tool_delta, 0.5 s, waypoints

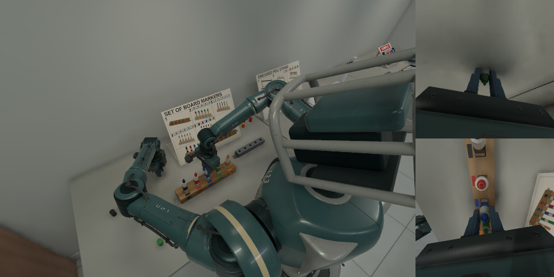R -3 705 499, 0 100 0, -68 0 74, 21. L -244 791 548, -1 100 0, 19 0 98, 21. Base. Camera 811, 0 71 71, 100 0 0

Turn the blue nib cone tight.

R500501500500500417515 L500500502500500500498 B500500500
